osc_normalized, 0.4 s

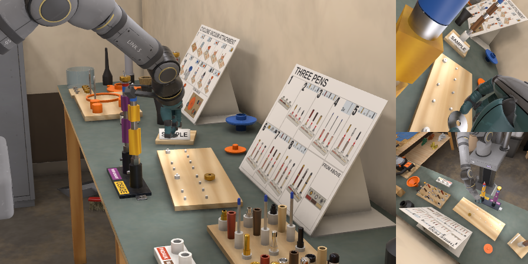R 546 176 904, 1 0 -100, 52 85 0, 13, tips 14 21 91, 15 55 92, 6 38 53. Base. Camera 163 -1246 1339, 29 92 -28, 95 -30 -1

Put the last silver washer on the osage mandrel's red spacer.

[-0.250, 0.037, 0.482, -0.002, 0.002, -0.122, 1.00, 0.000, 0.000, 0.000, 0.000, 0.000, 0.000, 0.000, 0.000, 0.000, 0.000, 0.000, 0.000]
